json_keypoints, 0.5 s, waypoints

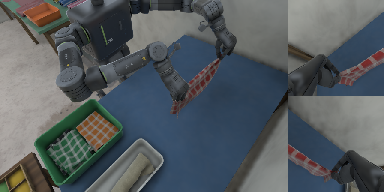R 568 -93 188, 0 -1 -100, 100 -8 0, 0, tips 14 33 125, 17 47 124, 6 44 65, -10 42 57, -21 41 52. L 593 243 188, 1 1 -100, -100 8 -1, 0, tips 14 -35 124, 17 -50 125, 6 -44 67, -10 -42 60, -21 -41 54. Base. Camera 778 -454 740, -48 39 -79, 74 66 -12
{"right": {"points": [567.6, -92.5, 308.2, 558.1, -92.7, 188.2, 578.1, -94.2, 188.3], "thumb": [14.5, 32.8, 124.9], "index": [17.3, 47.0, 124.1], "middle": [6.5, 44.1, 64.9], "ring": [-10.1, 42.0, 57.3], "little": [-21.5, 41.2, 52.1]}, "left": {"points": [592.5, 242.3, 307.7, 583.1, 243.6, 187.6, 603.1, 242.1, 187.7], "thumb": [14.3, -34.8, 124.5], "index": [17.0, -49.6, 125.1], "middle": [6.1, -44.4, 67.2], "ring": [-9.6, -41.8, 59.6], "little": [-21.3, -40.7, 53.8]}, "base": [0.0, 0.0, 0.000]}

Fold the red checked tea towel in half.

{"right": {"points": [504.9, -137.5, 308.0, 494.4, -137.6, 188.0, 514.4, -139.0, 188.0], "thumb": [15.5, 43.1, 122.3], "index": [18.2, 40.9, 121.6], "ring": [-10.4, 41.2, 58.0], "little": [-20.8, 40.3, 52.8]}, "left": {"points": [518.2, 197.9, 307.7, 508.5, 200.5, 187.7, 529.0, 198.4, 187.8], "thumb": [15.3, -42.0, 122.4], "index": [18.0, -42.8, 123.1], "middle": [6.1, -44.2, 65.4], "ring": [-10.6, -42.1, 57.7], "little": [-21.5, -40.7, 53.8]}, "base": [0.0, -0.1, 0.000]}
